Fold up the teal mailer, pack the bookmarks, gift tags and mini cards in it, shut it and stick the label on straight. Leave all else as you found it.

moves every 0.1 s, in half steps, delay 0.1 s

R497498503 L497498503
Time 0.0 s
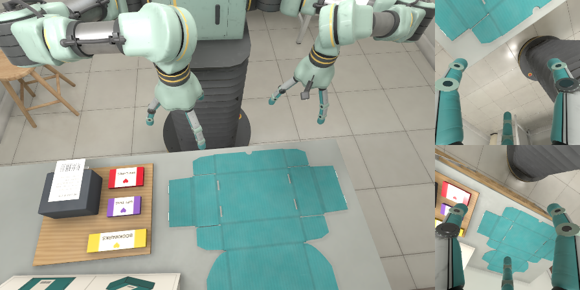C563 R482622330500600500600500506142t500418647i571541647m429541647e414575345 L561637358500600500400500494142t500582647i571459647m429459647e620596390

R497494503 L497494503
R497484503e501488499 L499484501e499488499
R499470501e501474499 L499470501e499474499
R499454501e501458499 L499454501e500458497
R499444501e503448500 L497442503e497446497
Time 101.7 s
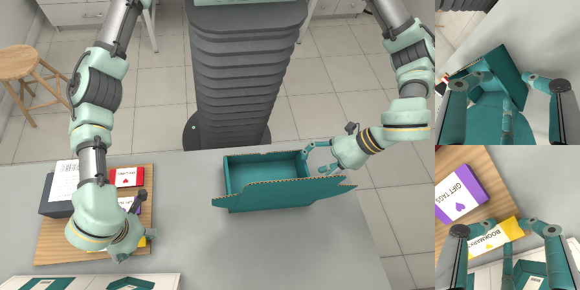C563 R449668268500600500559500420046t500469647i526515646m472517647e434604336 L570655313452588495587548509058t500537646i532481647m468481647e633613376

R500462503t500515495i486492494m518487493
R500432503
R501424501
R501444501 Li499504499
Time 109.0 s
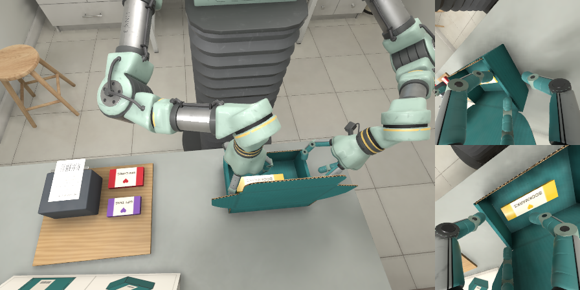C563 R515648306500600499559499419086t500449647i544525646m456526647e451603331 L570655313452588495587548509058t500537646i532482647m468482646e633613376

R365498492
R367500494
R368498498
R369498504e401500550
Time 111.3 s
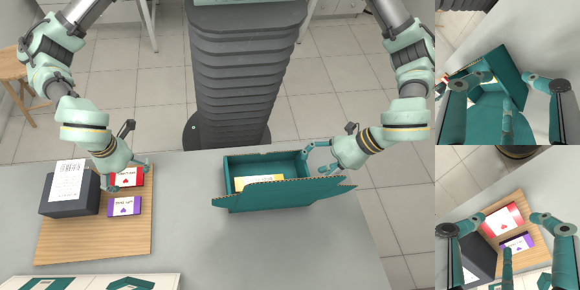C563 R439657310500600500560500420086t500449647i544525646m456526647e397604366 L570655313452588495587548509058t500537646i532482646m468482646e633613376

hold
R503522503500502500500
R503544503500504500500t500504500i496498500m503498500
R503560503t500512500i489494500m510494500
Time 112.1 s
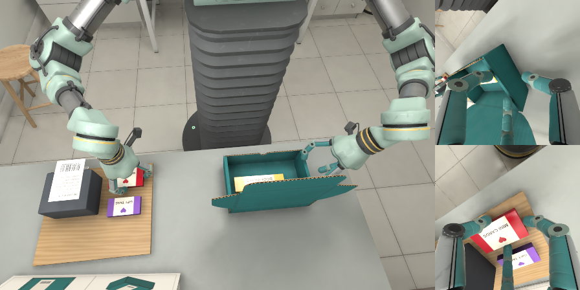C563 R439668310500600500559500419063t500460647i533519647m465521647e399610368 L570655313452588494587548509058t500537646i532481647m468481647e633613376

Rt500507498i494496498m508494498
Rt500510498i492495498m511493497
Rt500510498i491495498m511492497
R500494500t500511498i490494498m512491497
R500488500t500512498i489494498m513490497 Lm500502500
R500484500t500513497i488493497m514489496
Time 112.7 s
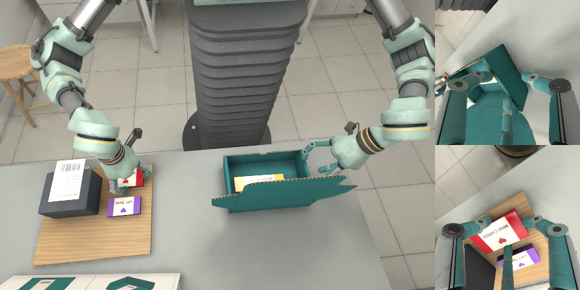C563 R439668310500600500559500419061t500461646i531518646m466521646e399610368 L570655313452588494587548509058t500537646i532481647m468481647e633613376

R501474501i487493496m515488495
R501448501t500514497i486492496m516487495
R501422501e489464482
R501432501
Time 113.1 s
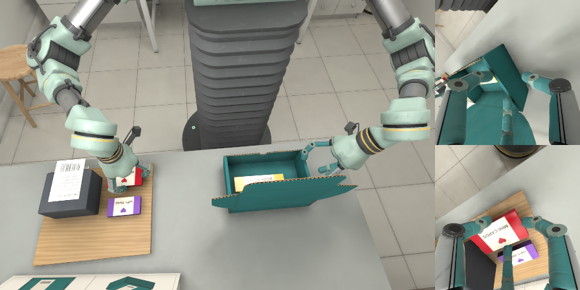C563 R439664310500600500559500419060t500461647i531518646m466520646e398608367 L570655312452588494587548509058t500537646i532482647m468482647e633613376

hold
hold
hold
hold
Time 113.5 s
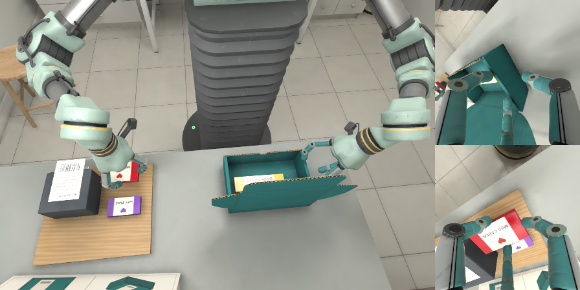C563 R439656310500600500559500419060t500461647i530518646m465520646e397604366 L570655312452588494587548509058t500537646i532482646m468482647e633613376

R530466506
R563440509
R598440512
R621462514
R632484516t500515496i488491496m517487495e572506428
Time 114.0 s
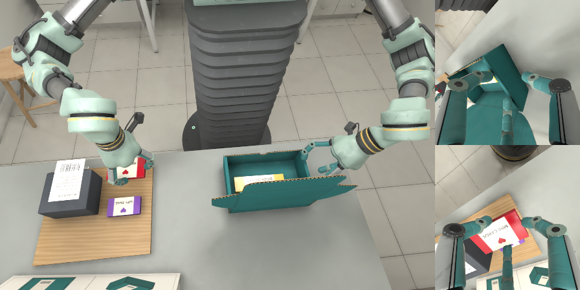C563 R447649311500600500559499419060t500461647i530518646m465520646e399601361 L570655312453588494587548509058t500537646i532482646m468482647e633613376

R635490516e582512429
R638494516e589512430
R638494513e598508430
R638494508e606506432
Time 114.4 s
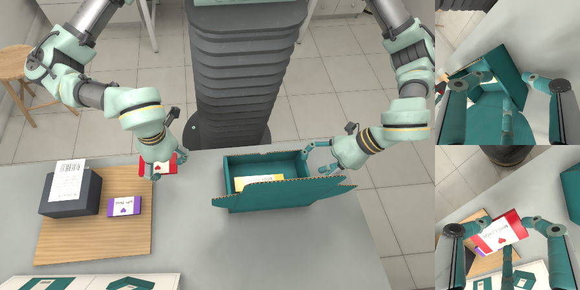C563 R470647313500600500559500419060t500461647i530518646m466520646e411602349 L570655312452588494587548509058t500537646i532482646m468482647e633613376

R636496500e614504436 Li498503501m499501500
R637496493e621504443
R635496489e625502450
R637496488m516486495e629502458
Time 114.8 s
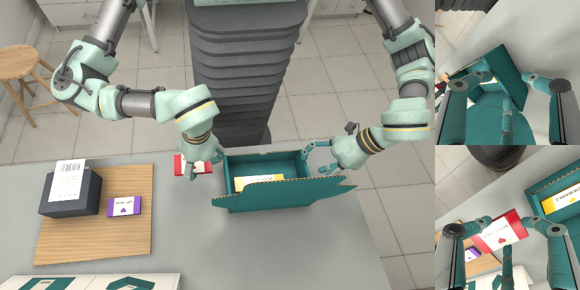C563 R493647313500600500559500419060t500461647i530518646m466520646e430602337 L570655313452588495587548509058t500537646i532481647m468481647e633613376

R635496486e632500467 Lm500502500
R635498486e635500475 Li499504500
R635498486e637500485
R631508488e637506496
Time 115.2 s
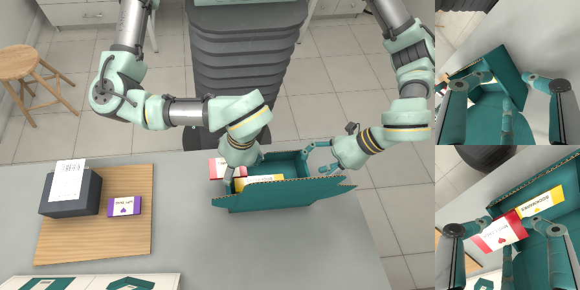C563 R517647310500600500559500419060t500461647i530518646m465520646e452602331 L570655313452588495587548509058t500537646i532481647m468481647e633613376

R623522488e631516509
R587558491e597544527 Lm500503500
R549588497e564566540 Li499505500
R516588501
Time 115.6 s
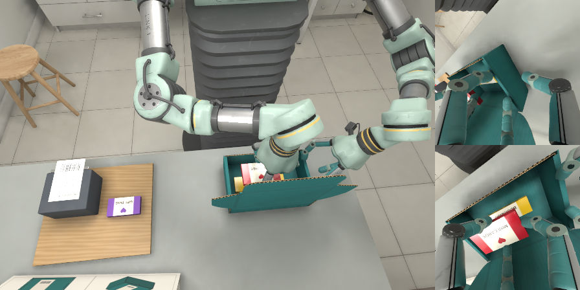C563 R538651307499600500559500419060t500461647i530518646m465520646e473604331 L570655313452588495587548509058t500537646i532481647m468481647e633613376

R501564501
R496542502
R496532502t500511497i491494497m512489496 Li499505499
R497520503t500504499i497498499m504496499
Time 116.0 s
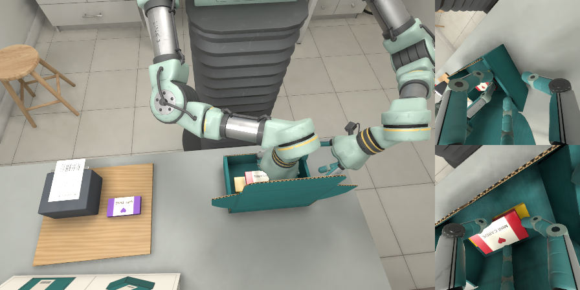C563 R540664307500600500559500419060t500461647i530518646m465520646e477613336 L570655313452588495587548509058t500537646i532481647m468481647e633613376

R499510501t500499500i501500500m499500500
Rt500498500i502501500m498501500 Lm500503500
Rt500497500i503502500m497502500
Rt500497500i504502500m497502500
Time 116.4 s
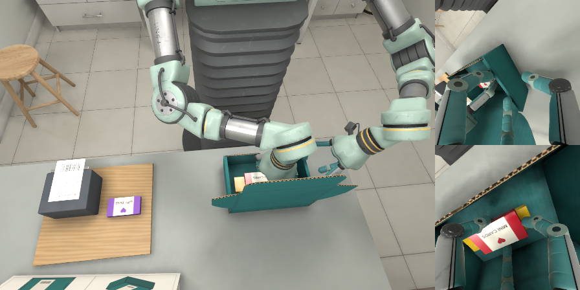C563 R540666307500600500559500419064t500458647i532518646m464520647e477614337 L570655313452588494587548509058t500537646i532481646m468481646e633613376

Rt500492500i509505500m493504500
Rt500494500m496503500 Li499505500
hold
Ri503502501
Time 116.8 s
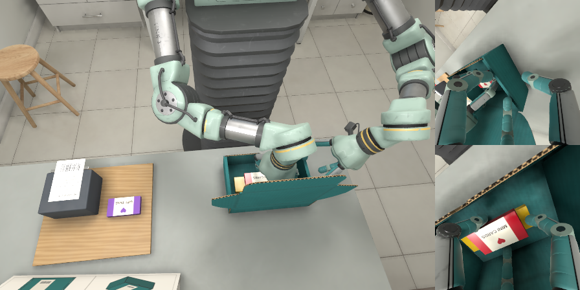C563 R540667307500600500559500419078t500452647i539522646m458524647e477615337 L570655312452588494587548509058t500537646i532482646m468482646e633613376

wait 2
Li498504500
Li498504501
R496498502
Lm501503501
hold
R496496502
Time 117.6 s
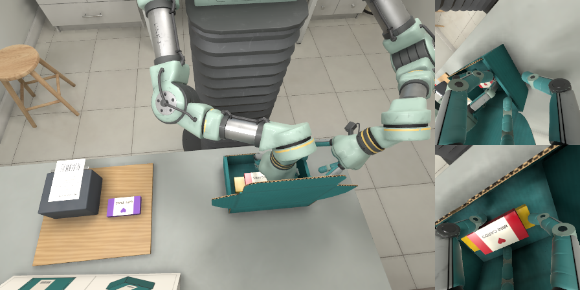C563 R540667307500600500559500419081t500451647i542524647m458524647e477615337 L570655313452588495587548509058t500537646i532481647m468481647e633613376

Li499505500m501503500
hold
hold
R499454501t500502500i497498500m503498500
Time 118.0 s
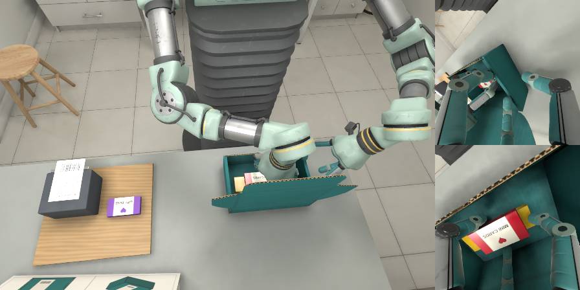C563 R540666307500600500559500419081t500451647i542524647m458524647e476615337 L570655312452588494587548509058t500537646i532481647m468481647e633613376

R494412500t500507499i491495499m509495499 Lm500503499
R472390498t500503500i497498500m503498500
R442404498i501501500m499501500
R408438496t500498500e416464476
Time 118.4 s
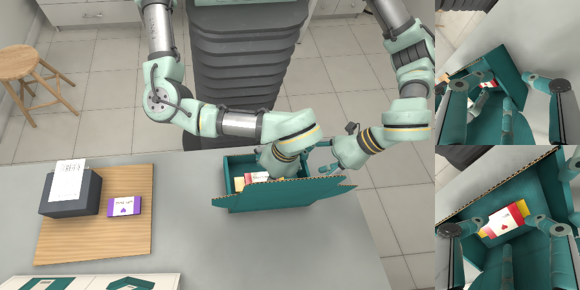C563 R538654307500600499559499419070t500455646i537521647m463521646e474608333 L570655313452588495587548509058t500537646i532481647m468482647e633613376

R385468494e398486493 Li499505499
R371488492t500499500e387502507
R365496492m499500500e383504514
R365498492501498501500e385504521
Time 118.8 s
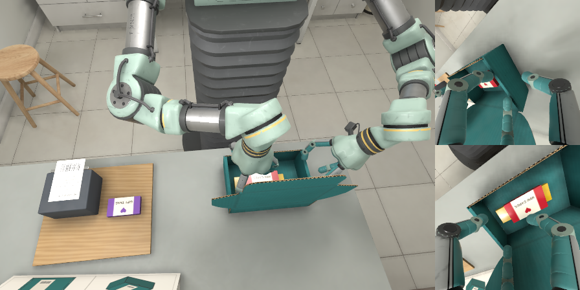C563 R519648306500600499559499419076t500454646i540523647m460523646e457604331 L570655312452588495587548509058t500537646i532482646m468482646e633613376

R365498492e388502527 Li499504500
R365498492e392502534
R365498490e397500538
R366498482e405500540
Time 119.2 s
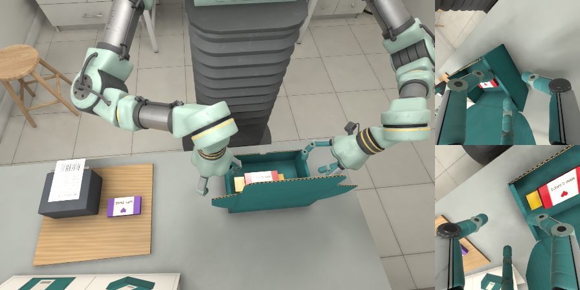C563 R496648305500600500559500420076t500453646i540523647m460523646e437604335 L570655312452588494587548509058t500537646i532482646m468482646e633613376

R369498474e417498540
R371496465e429498538 Lm501502501
R374496460
R374496457 Li499504501
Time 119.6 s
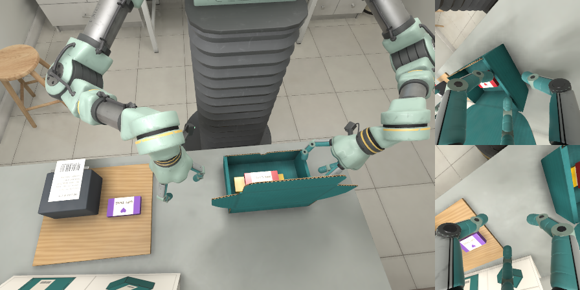C563 R476648301500600500559500420076t500453646i540523647m460523646e422604342 L570655312452588494587548509058t500537646i532482646m468482646e633613376

R375496455500498500500
R374496454e465498523
R381502455e477504519 Lm500501500
R404536465 Li499503500
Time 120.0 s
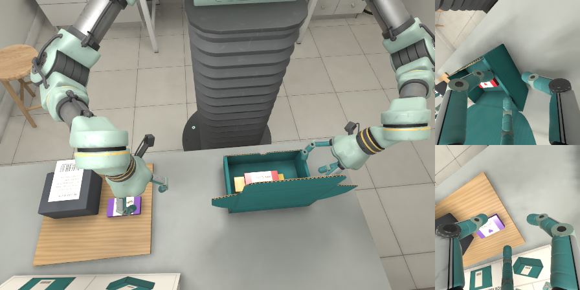C563 R452647292501600500560500420076t500453646i540523647m460523646e413602348 L570655312452588494587548509058t500537646i532482647m468482647e633613376

R434564477
R467562491
R487536496
hold
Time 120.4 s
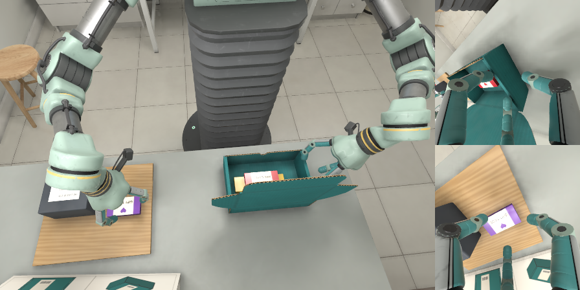C563 R441656288501600501560500420076t500453646i540523647m460523646e412607351 L570655312452588494587548509058t500537646i532482647m468482647e633613376

R501500501
hold
hold
hold
hold
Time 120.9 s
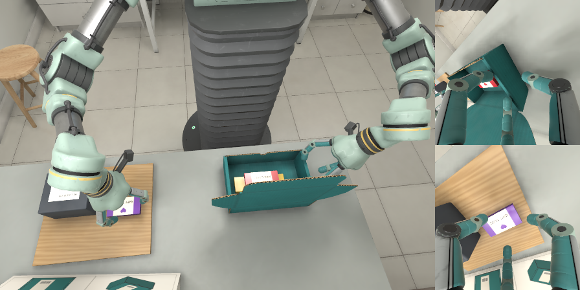C563 R441657288500600500560500420076t500453646i540523647m460523646e412608352 L570655312452588494587548509058t500537646i532482647m468482647e633613376

R503496503
hold
hold
R501498501 Lm500501500
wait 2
R500522503500496500500
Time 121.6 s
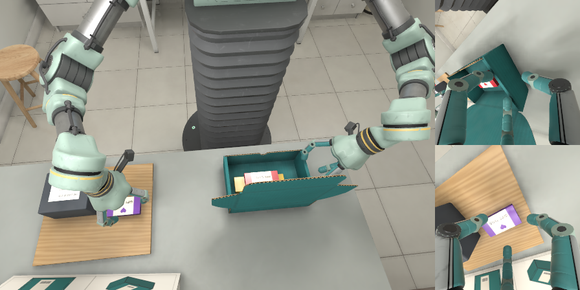C563 R441657288500600500560500420076t500453646i540523647m460523646e412608352 L570655313452588495587548509058t500537646i532481647m468482647e633613376

R499546504500492500500t500504500i496498500m504498500
R499560504t500512500i490494500m510494500
R499558504t500512500i490494500m510494500 Li499503499
R500538503t500512500i489493500m510494500
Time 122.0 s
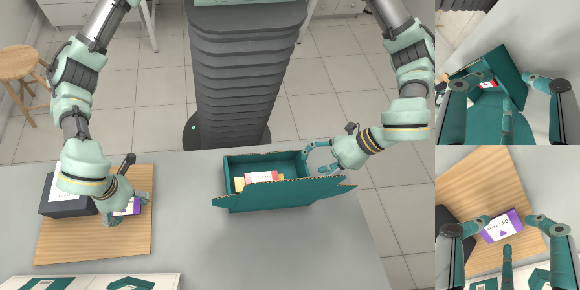C563 R441664288500600500563500422063t500461647i534520647m465520646e414611353 L570655313452588495587548509058t500537646i532481647m468481647e633613376

Rt500502500i497498499m503499500
Rt500506498i493496498m507495498 Li498504500
Rt500507497i493496497m508494497
Rt500510497i490494497m511492496
